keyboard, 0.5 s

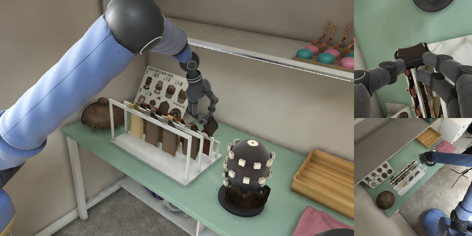R 151 541 1042, 35 92 16, -79 38 -49, 21, tips 0 -23 176, 15 23 179, -15 17 177. Base. Camera 850, 2 47 88, 100 -5 0

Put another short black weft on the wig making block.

> a16 f57 s127 k13 q26 l7 x15 thumb 0 1 0 middle 0 -1 0
